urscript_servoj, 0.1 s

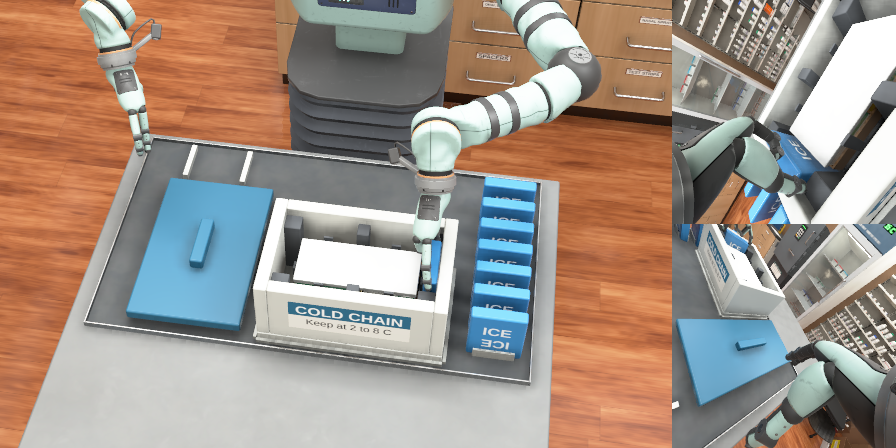R joints 62 103 -54 117 114 -56 23, 454 -348 202, 0 -1 -100, 90 43 0, 81, tips 13 -16 101, 17 93 103, 3 95 103. L joints 80 50 -64 88 84 -94 74, 604 178 145, -6 19 -98, -99 10 8, 46, tips 10 -11 106, 16 -29 61, 2 -110 99. Torso joints 278. Base. Camera 1768 199 1579, -64 -10 -76, -15 99 0
servoj([1.0777, 1.7984, -0.9435, 2.0377, 1.9815, -0.9756, 0.3988]) # right
rq_move(0) # right
set_thumb([0.013, -0.016, 0.101]) # right
set_index([0.017, 0.093, 0.103]) # right
set_middle([0.003, 0.095, 0.103]) # right
servoj([1.3993, 0.8681, -1.1157, 1.5296, 1.4713, -1.6362, 1.2967]) # left
rq_move(109) # left
set_thumb([0.010, -0.011, 0.106]) # left
set_index([0.016, -0.029, 0.061]) # left
set_middle([0.002, -0.110, 0.099]) # left
set_torso([0.278])
set_base([0.000, 0.000, 0.0000])

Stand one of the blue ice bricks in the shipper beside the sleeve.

servoj([1.0772, 1.7989, -0.9437, 2.0376, 1.9817, -0.9748, 0.3978]) # right
set_index([0.017, 0.094, 0.101]) # right
set_middle([0.004, 0.095, 0.103]) # right
servoj([1.3908, 0.8665, -1.1154, 1.5283, 1.4592, -1.6233, 1.2945]) # left
rq_move(156) # left
set_thumb([0.010, -0.029, 0.104]) # left
set_middle([0.003, -0.096, 0.106]) # left
set_base([0.000, 0.000, -0.0002])
